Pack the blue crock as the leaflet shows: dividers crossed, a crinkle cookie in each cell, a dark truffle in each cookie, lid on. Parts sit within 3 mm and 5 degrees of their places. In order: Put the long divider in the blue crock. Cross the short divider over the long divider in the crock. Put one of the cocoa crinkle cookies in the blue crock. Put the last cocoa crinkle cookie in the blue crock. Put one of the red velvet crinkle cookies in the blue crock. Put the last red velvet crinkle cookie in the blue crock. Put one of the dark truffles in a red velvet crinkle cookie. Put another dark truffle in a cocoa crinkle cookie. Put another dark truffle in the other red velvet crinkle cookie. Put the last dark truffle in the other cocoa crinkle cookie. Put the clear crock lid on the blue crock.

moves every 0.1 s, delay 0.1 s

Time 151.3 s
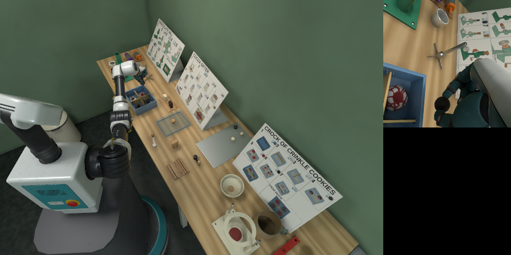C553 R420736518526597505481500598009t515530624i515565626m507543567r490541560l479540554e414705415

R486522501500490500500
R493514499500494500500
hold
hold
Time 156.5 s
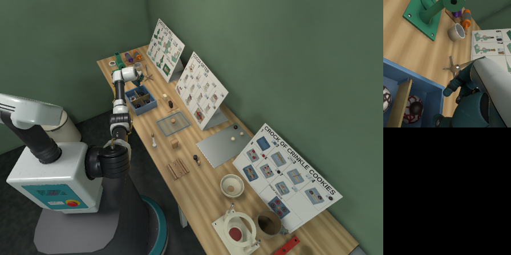C553 R418742519524597510471497596017t515524624i515570626m506543574r490540566l479539559e415708414

B507489467
B505492477
hold
hold
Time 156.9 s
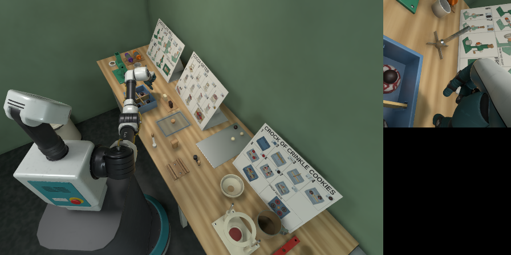C553 R439743519524597507480498598017t515524624i515570626m506543574r490540566l479539559e425709414

hold
hold
hold
hold
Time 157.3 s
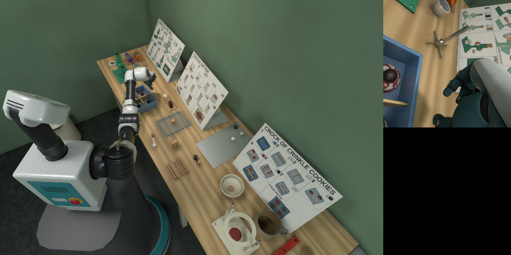C553 R436742518525597508479497598017t515524624i515570626m506543574r490540566l479539559e425708414

hold
hold
hold
hold
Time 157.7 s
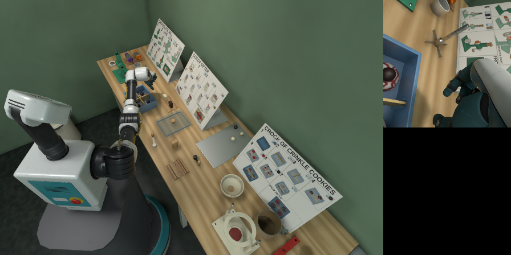C553 R437742518524597508479497598017t515524624i515570626m506543574r490540566l479539559e425708414

hold
R502486497t500498500i500502499
R506472494500499501500
R515461488
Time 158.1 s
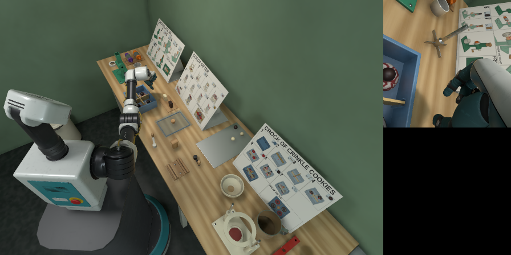C553 R438740518524597508479497598018t515523624i515570625m506544574r490540566l479539559e425708414

R525462481500499501500
R538469475500501501500
R546478472500502501500
R551489472500505501500
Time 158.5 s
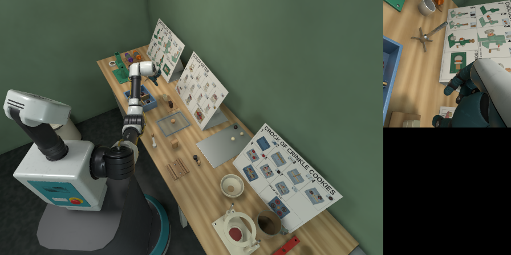C553 R449727510523597508479496598020t515522624i515572625m506543574r490540566l479539559e430711413

R553495473500507501500
R553498475500511502500
R553498475499513502500
R553498474499516501500
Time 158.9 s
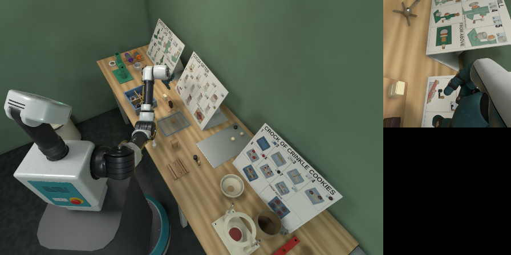C553 R472725499521598506493496600020t515522624i515572625m506544574r490540566l479539559e446719408

R551498472499518501500
R546499469499520501500
R541498467499521501500
R535498465499521501500
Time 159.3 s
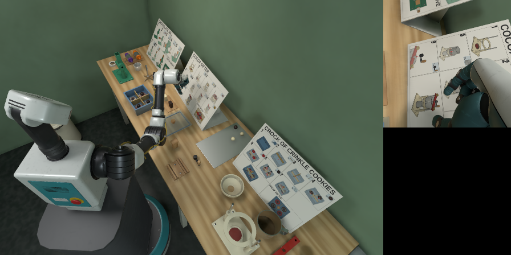C553 R489725489520598500515497599020t515522624i515572625m506544574r490540566l479539559e455722403

R530498464499520501500
R526498462499520501500
R525498460498521501500
R524498458498521501500
